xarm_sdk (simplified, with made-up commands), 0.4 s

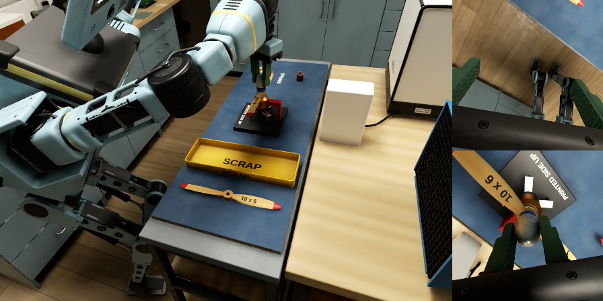R 579 2 156, 1 0 -100, -64 77 0, 29. L 482 299 273, 0 0 -100, 0 -100 0, 110. Base. Camera 502 -754 577, -4 74 -67, 100 -2 -9
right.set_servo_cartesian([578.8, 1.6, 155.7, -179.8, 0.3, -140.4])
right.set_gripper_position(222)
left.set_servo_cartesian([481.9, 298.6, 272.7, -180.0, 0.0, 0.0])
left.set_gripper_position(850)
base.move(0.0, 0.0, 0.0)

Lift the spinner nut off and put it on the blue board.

right.set_servo_cartesian([578.3, 0.7, 158.7, -179.8, 0.3, -134.4])
right.set_gripper_position(1)
left.set_servo_cartesian([481.6, 298.3, 272.8, -180.0, 0.0, 0.0])
